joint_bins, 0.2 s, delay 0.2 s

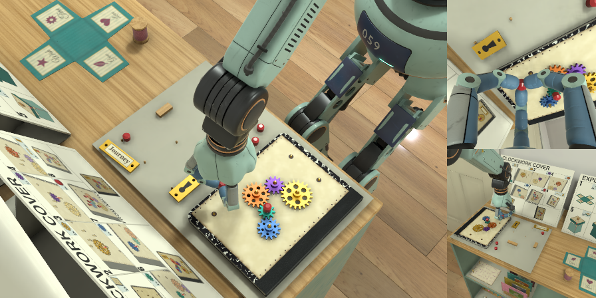R joints -11 40 81 -3 50 -116, 557 108 860, 1 -1 -100, -63 78 -2, 9, tips 0 -12 132, 11 6 132, -11 6 132. Torso joints 240. Camera 839 442 1713, -33 -39 -86, -80 60 3

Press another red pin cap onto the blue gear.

117 130 127 126 129 146 0 128 128 128 128 128 128 128 128 128 128
